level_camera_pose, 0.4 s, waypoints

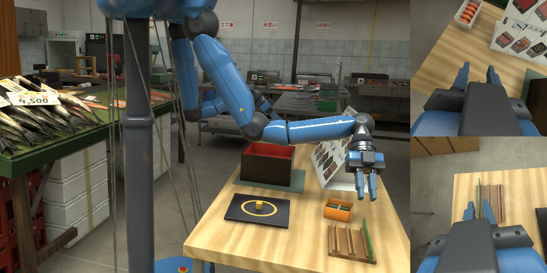R 450 386 887, -12 73 -67, -99 0 17, 20. L 378 358 1733, 72 69 -4, -6 0 -100, 42. Base. Camera 1345, 1 25 97, 100 -2 0
R612597472488573433401500517020 L594590683572569496494500400042 B500500500

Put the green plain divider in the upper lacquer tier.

R614615468479574436405500531020 L595589683572569496494500400042
